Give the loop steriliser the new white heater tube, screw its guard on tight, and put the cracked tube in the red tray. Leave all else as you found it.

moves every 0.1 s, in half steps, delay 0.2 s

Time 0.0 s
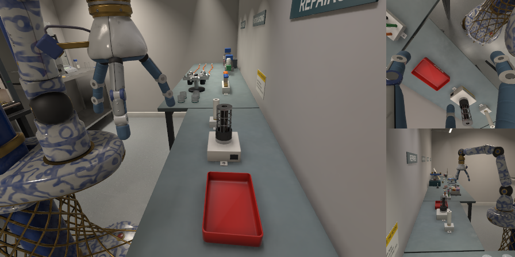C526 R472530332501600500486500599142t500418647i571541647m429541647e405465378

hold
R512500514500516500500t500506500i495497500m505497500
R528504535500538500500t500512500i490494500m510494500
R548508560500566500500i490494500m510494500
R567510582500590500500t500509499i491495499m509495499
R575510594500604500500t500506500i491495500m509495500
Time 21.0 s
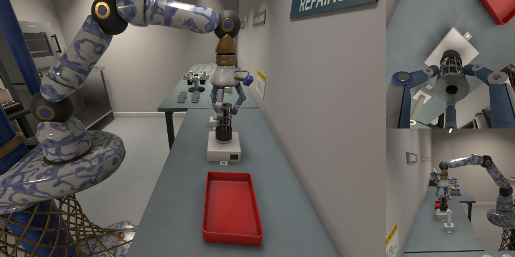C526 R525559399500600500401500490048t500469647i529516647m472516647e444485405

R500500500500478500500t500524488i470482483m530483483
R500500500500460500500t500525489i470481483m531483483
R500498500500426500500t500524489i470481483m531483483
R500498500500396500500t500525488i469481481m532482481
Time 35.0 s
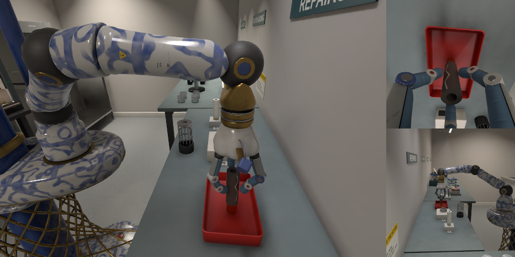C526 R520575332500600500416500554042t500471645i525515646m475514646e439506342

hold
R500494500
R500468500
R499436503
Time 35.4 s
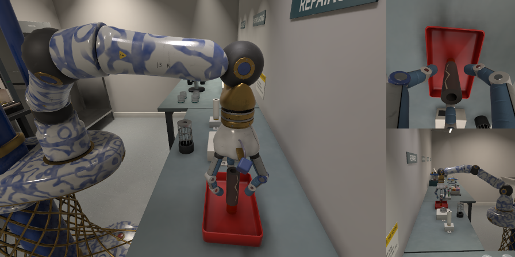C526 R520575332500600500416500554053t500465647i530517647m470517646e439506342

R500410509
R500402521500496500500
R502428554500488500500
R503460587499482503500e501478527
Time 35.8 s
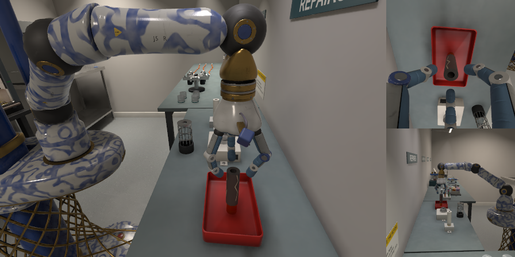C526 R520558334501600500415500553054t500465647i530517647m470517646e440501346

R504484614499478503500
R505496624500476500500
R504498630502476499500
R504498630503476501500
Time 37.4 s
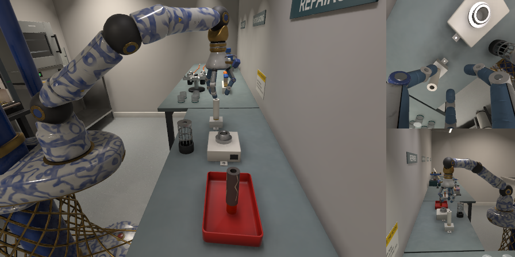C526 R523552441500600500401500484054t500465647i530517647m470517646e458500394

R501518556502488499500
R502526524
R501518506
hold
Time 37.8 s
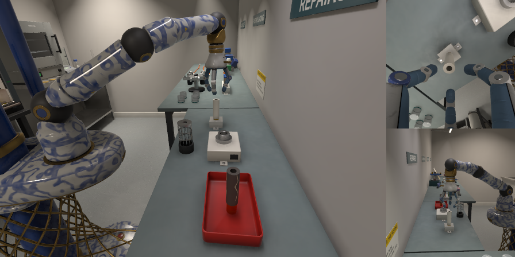C526 R523556455500600500403500475054t500465647i530517647m470517646e460506405

hold
hold
hold
hold
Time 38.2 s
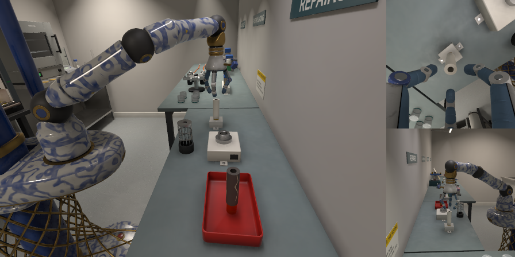C526 R523557455500600500403500475054t500465647i530517647m470517646e460506405

R502524499
R502548499
R502562499
R502564499
R500552500
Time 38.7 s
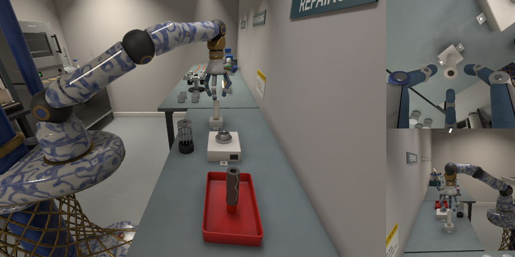C526 R524563455500600500403500475054t500465647i530517647m470517646e462508403

R500534500
R500516500
R500504500500498500500
hold
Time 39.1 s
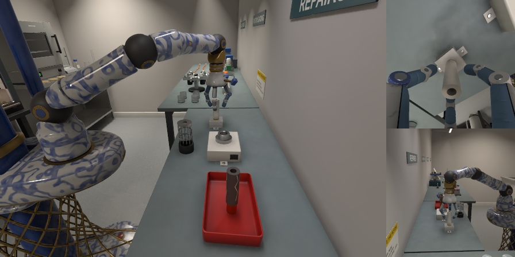C526 R524573455500600500403500475054t500465647i530517647m470517646e463510401

hold
Rt500503500i498499500m502499500
Rt500508500i493496500m507496500
Rt500512500i490494500m510495500
Rt500512500i490494500m510495500
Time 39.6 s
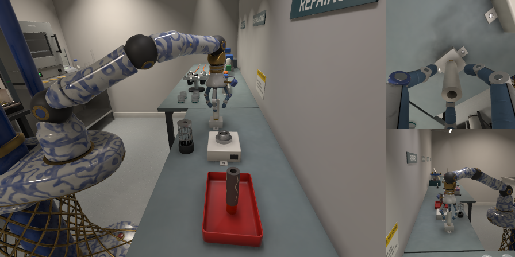C526 R524574455500600500403500474052t500467647i530517647m471517646e463510401

Rt500511500i489494500m510494500
Rt500504498i495497498m504497498
Rt500512495i485491493m515491493
Rt500520489i475486483m525486484
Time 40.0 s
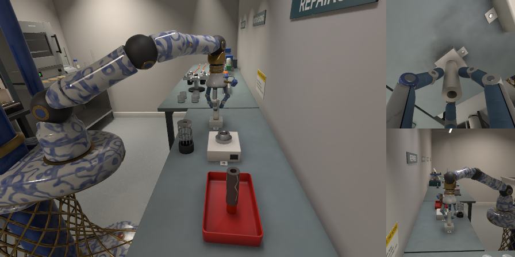C526 R524574455500600500403500474026t500480647i519511647m481511647e463510401

R499496498t500525486i470483478m530483479
R499480498
R500456500i471483479
R500428500
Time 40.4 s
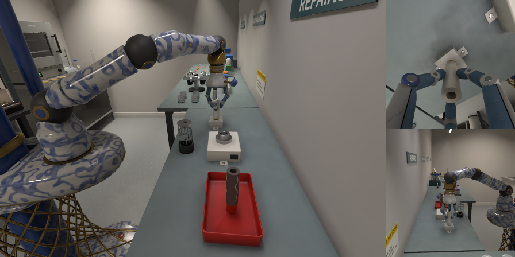C526 R524573455500600500403500474021t500482645i516510645m484510645e463509401

R501410497500502500500
R499414480500504500500e490480507
R500430457500508500500e492480484
R502458419500516500500e490472447
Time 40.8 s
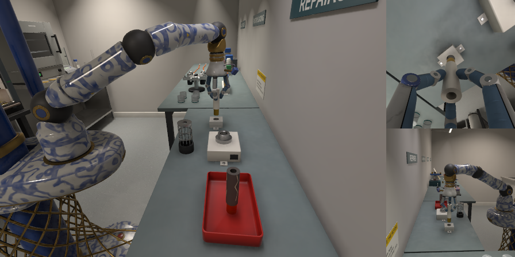C526 R524557454500600500403500475021t500482645i516510645m484510645e460505404

R501480393500522500500e483468418
R502492376498524501500e477470410
R500496373498526501500e475476416
R500496373500526500500e473478419
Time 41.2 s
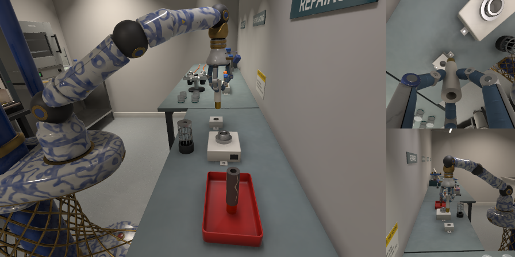C526 R524549436500600500401500488021t500482645i516510645m484510645e456499389

R500496377500524500500e474484430
R500502394498522501500
R500510416498518501500
R500520450500510500500
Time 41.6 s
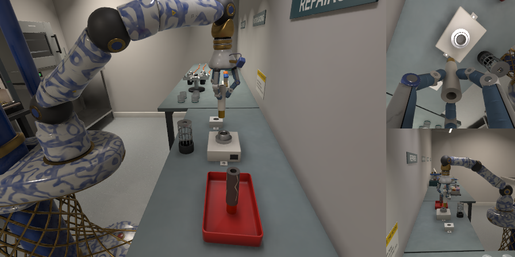C526 R525549409501600500400501506021t500482645i516510645m484510645e451495373

R499526478500504500500
R500518496
R500506500
hold
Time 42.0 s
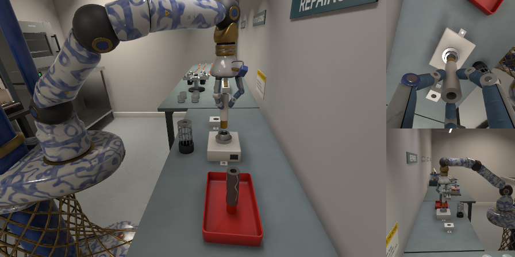C526 R525553399500600500401500513021t500482645i516510645m484510645e449495369

hold
R502508499
R501518497
R501522497
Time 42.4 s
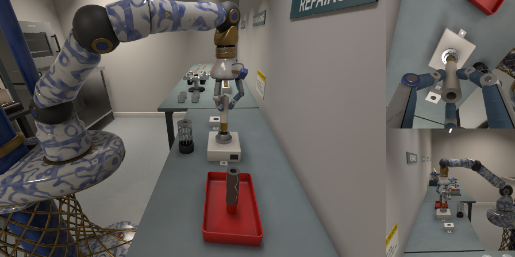C526 R525554399500600500401500513021t500482645i516510645m484510645e449496369

R499522498
R498528501
R498532501
R500528500
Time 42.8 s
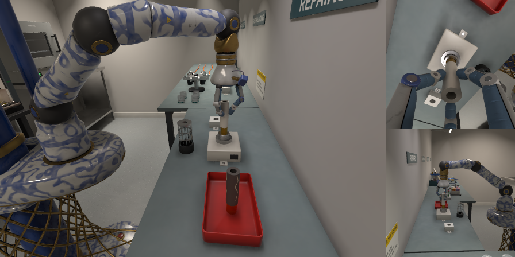C526 R525560399500600500401500513021t500482645i516510645m484510645e450497367

R500520500
R500512500
hold
Ri472482480
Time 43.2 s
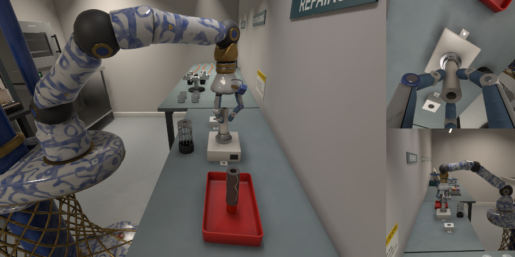C526 R525564399500600500401500513021t500483645i516510645m484510645e450498367

hold
Rt500518491i478486486m522487486
Rt500506497i492495496m508495496
R500500500t500499500i500501500m499500500
Rt500499500i501501500m499501500
R500498500t500499500i501501500m499501500
Rt500498500i501501500m499501500
R500492500t500494500i505503500m495503500
R500466500t500486500i511506500m489506500
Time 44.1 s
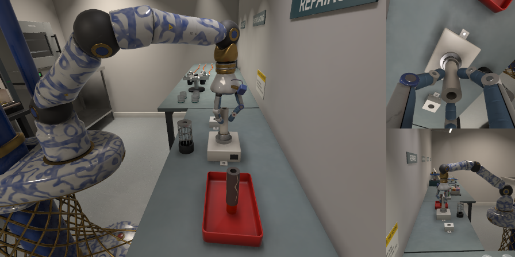C526 R525564399500600500401500513026t500480646i519511646m481511645e450498367

R498436501t500482501i515508501m485508501
R492420502t500484501i513508501m486507501e493484513
R479420502501496502500m491505501
R446448506501490502500i505503500
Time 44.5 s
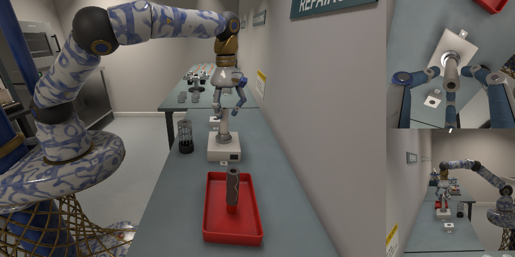C526 R524555399501600500401501513053t500465646i530517646m470517646e449495369

R411480511500486500500
R387502513500484500500
R380514514501482502500
R398536514501484502500e429466474
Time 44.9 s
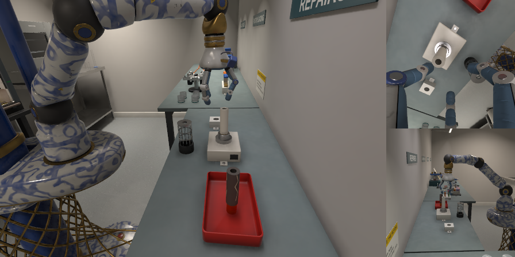C526 R511546401501600500400501505067t500458647i536521647m464521647e434484364

R425554508499488503500
R461554503
R485544501502498504500
R496524502
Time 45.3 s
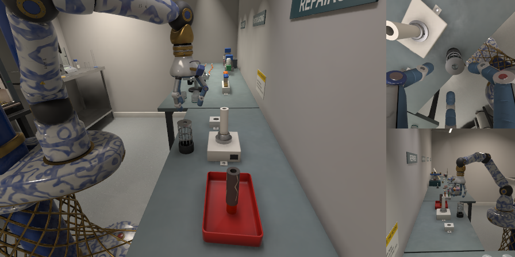C526 R491554403501600499400501495068t500458647i537521647m464521647e423478360

R500508500
hold
hold
R500520500t500502500i498498500m502499500
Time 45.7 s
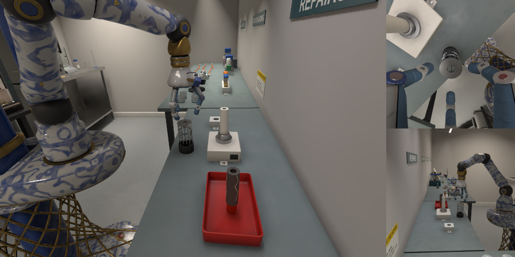C526 R490559403500600500400500494068t500458647i537521647m464521647e424479359

R501542502t500505499i494496499m506497499
R501556502t500502500i498499500m502499500
R500558500t500505499i493496499m507496499
R500546500t500499500i501501500m498501500
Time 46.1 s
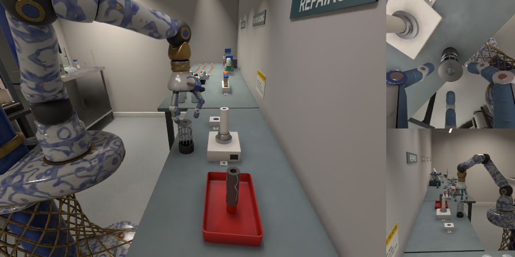C526 R491565404499600500400499495061t500461646i534519646m467519646e427482358

R500530500
R500514500
R500504500
hold
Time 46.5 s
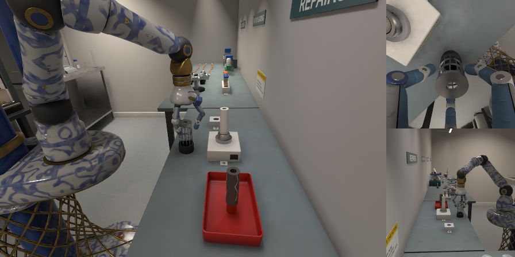C526 R491574404499600500400499495061t500461646i533519646m467519646e430484358

hold
Rt500502501i498499501m502499501
Rt500507501i494496501m507496501
Rt500511500i490494500m510494500
Rt500503499i496498499m504497499
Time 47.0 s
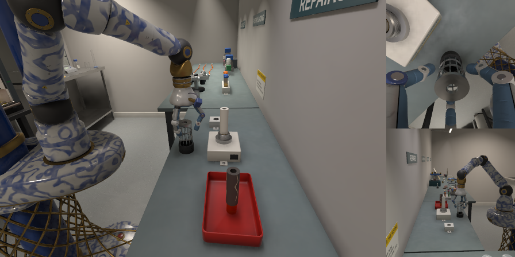C526 R491574404499600500400499495059t500463647i532519647m468519647e430484358

Rt500511497i485492495m514492495
Rt500520492i475485488m525486488
R500494500t500527488i468482482m532482482
R500466500i469482482
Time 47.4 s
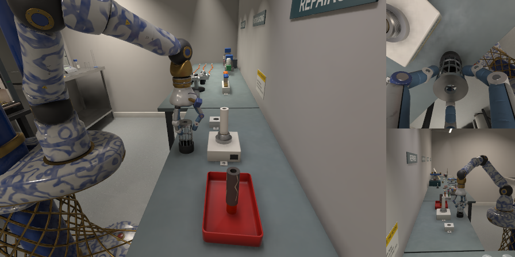C526 R491574404499600500400499495045t500470646i526515646m474515646e430484358

R500434500
R498402501t500524489
R500380500
R504370500500498500500
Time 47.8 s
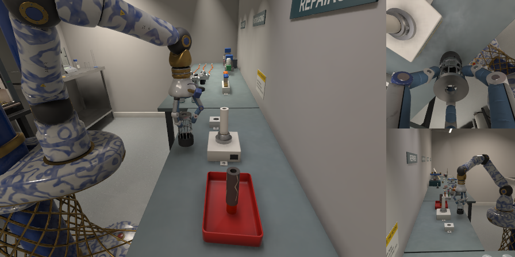C526 R491561404500600500400500494043t500471645i526515646m475515646e425480359

R512372498500496500500
R542388493500490500500
R575408492498484501500
R605440489499478503500
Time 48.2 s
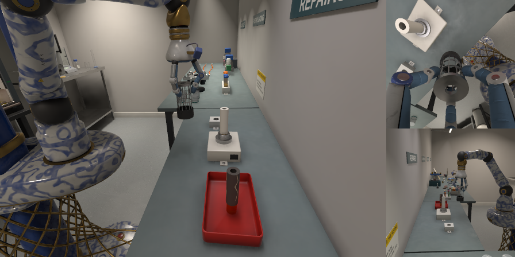C526 R495534403501600500400501491043t500471645i526515646m475515646e423476364

R618470487500474500500
R594492488500478500500
R564502493497486499500e566550535
R549502499496488497500e566566521
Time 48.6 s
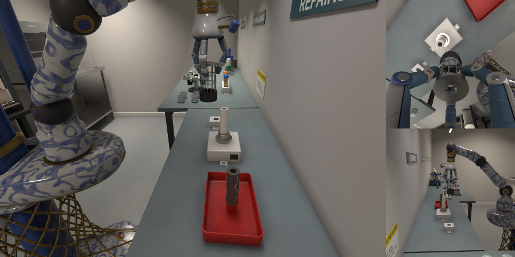C526 R516525401499600501403500474043t500471645i526515646m475515646e444488373

R538514495497492499500e559572509
R524532494500496500500e534550491
R512528496
R504512498
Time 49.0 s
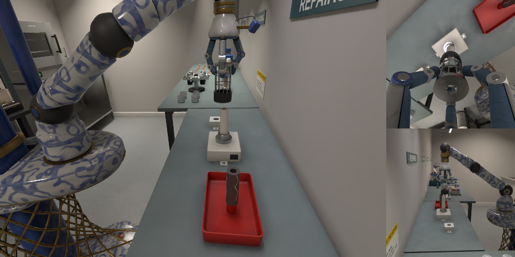C526 R524528400500600500405500468043t500471645i526515646m475515646e455501374

R501504502m529481483
hold
hold
R499522498
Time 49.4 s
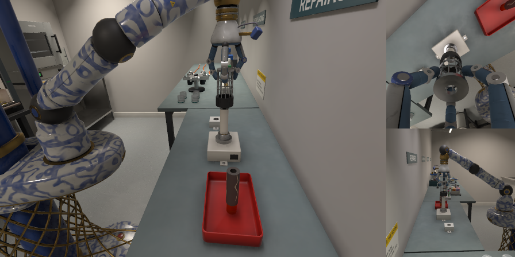C526 R525530400500600500405500468043t500471645i526515646m475515646e455501374

R499550498500502500500
R500580496500504500500
R499594498500504500500
R498584501e501534459
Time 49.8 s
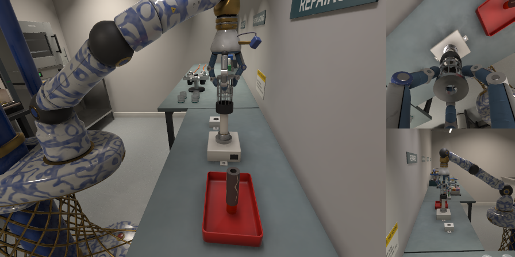C526 R525540399500600500405500470043t500471645i526515646m474515646e455504367

R498564501500502500500e504530473
R500544500
R500528500
R499518498
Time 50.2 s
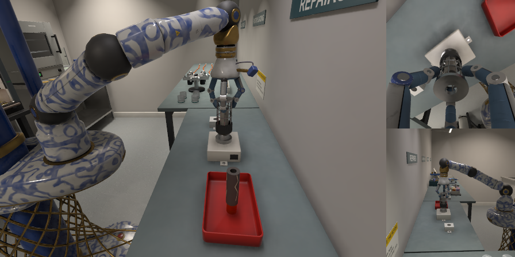C526 R525555399500600500404500471043t500471645i526515646m474515646e455510361

R500514500
R500508500
hold
hold
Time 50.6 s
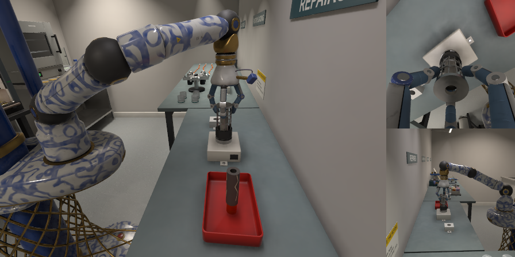C526 R524558399500600500404500471043t500471645i526515646m474515646e455511359

R500502500500526500500
R500504500500554500500
R500502500500584500500e496492502
R500502500500608500500
R500504500500618500500
